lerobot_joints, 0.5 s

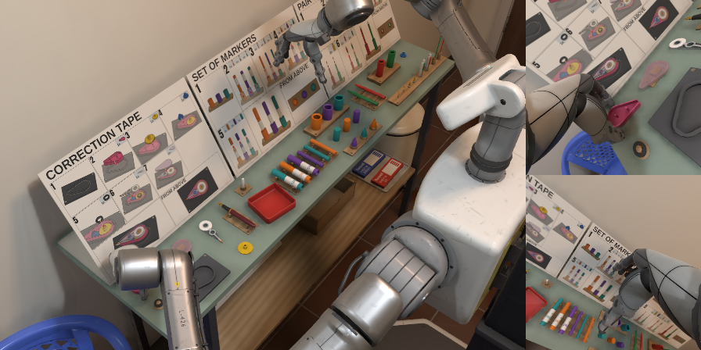R joints 90 59 -48 111 -104 100 -113, 548 -123 303, 0 0 -100, 100 0 0, 104, tips 9 -10 133, 25 112 135, 7 113 135, -11 113 131. L joints 13 69 -15 120 59 -62 19, 576 413 16, 2 0 -100, -94 35 -2, 35, tips 13 -15 134, 16 -85 136, 7 -47 80, -11 -43 71. Torso joints 592. Base. Camera -103 799 1123, 44 -53 -72, -77 -64 0
{"right_j1.pos": 90.1, "right_j2.pos": 59.2, "right_j3.pos": -48.4, "right_j4.pos": 111.2, "right_j5.pos": -104.3, "right_j6.pos": 100.1, "right_j7.pos": -112.6, "right_grip.pos": 100, "right_thumb_x.pos": 8.8, "right_thumb_y.pos": -10.0, "right_thumb_z.pos": 133.1, "right_index_x.pos": 24.9, "right_index_y.pos": 112.2, "right_index_z.pos": 134.9, "right_middle_x.pos": 6.5, "right_middle_y.pos": 112.7, "right_middle_z.pos": 135.3, "right_ring_x.pos": -11.4, "right_ring_y.pos": 113.1, "right_ring_z.pos": 131.4, "left_j1.pos": 12.6, "left_j2.pos": 69.0, "left_j3.pos": -14.8, "left_j4.pos": 120.3, "left_j5.pos": 59.3, "left_j6.pos": -62.1, "left_j7.pos": 19.3, "left_grip.pos": 33, "left_thumb_x.pos": 12.8, "left_thumb_y.pos": -15.2, "left_thumb_z.pos": 134.2, "left_index_x.pos": 16.5, "left_index_y.pos": -85.4, "left_index_z.pos": 135.6, "left_middle_x.pos": 6.5, "left_middle_y.pos": -46.9, "left_middle_z.pos": 80.2, "left_ring_x.pos": -10.6, "left_ring_y.pos": -43.3, "left_ring_z.pos": 71.2, "t1.pos": 592.4, "forward.pos": 0.0, "left.pos": 0.0, "turn_left.pos": 0.0}

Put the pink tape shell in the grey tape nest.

{"right_j1.pos": 90.1, "right_j2.pos": 59.2, "right_j3.pos": -48.3, "right_j4.pos": 111.2, "right_j5.pos": -104.3, "right_j6.pos": 100.2, "right_j7.pos": -112.6, "right_grip.pos": 100, "right_thumb_x.pos": 8.8, "right_thumb_y.pos": -9.9, "right_thumb_z.pos": 133.1, "right_index_x.pos": 24.9, "right_index_y.pos": 112.2, "right_index_z.pos": 134.9, "right_middle_x.pos": 6.5, "right_middle_y.pos": 112.7, "right_middle_z.pos": 135.4, "right_ring_x.pos": -11.4, "right_ring_y.pos": 113.0, "right_ring_z.pos": 131.4, "left_j1.pos": 12.3, "left_j2.pos": 69.0, "left_j3.pos": -14.6, "left_j4.pos": 120.5, "left_j5.pos": 59.3, "left_j6.pos": -61.9, "left_j7.pos": 19.3, "left_grip.pos": 24, "left_thumb_x.pos": 13.9, "left_thumb_y.pos": -19.8, "left_thumb_z.pos": 134.2, "left_index_x.pos": 16.5, "left_index_y.pos": -76.4, "left_index_z.pos": 135.6, "left_middle_x.pos": 7.0, "left_middle_y.pos": -46.9, "left_middle_z.pos": 80.3, "left_ring_x.pos": -11.4, "left_ring_y.pos": -43.3, "left_ring_z.pos": 71.3, "t1.pos": 592.2, "forward.pos": 0.0, "left.pos": 0.1, "turn_left.pos": 0.0}
